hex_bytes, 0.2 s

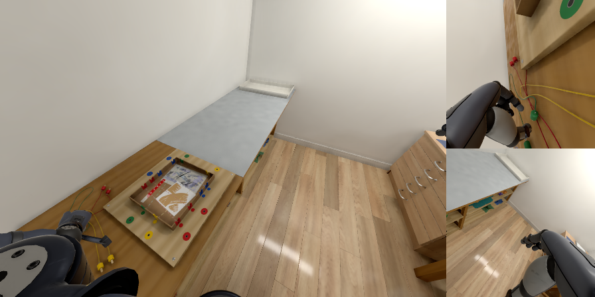R 430 165 195, 0 100 0, 34 0 94, 96, tips 15 -12 123, 21 106 124, 4 106 125, -13 107 122, -28 104 102. L -563 605 235, -66 75 -9, 14 0 -99, 14, tips 15 -27 124, 15 -68 126, 7 -44 75, -10 -40 66, -22 -39 59. Base. Head 20 40. Camera 1444, 0 64 77, 100 0 0

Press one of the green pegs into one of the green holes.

8008008008008008000008008008008008008008008008008008008008008008008917FD8A5800800800E497FF7D780C80483C800800800800800800800800800800800800800800800
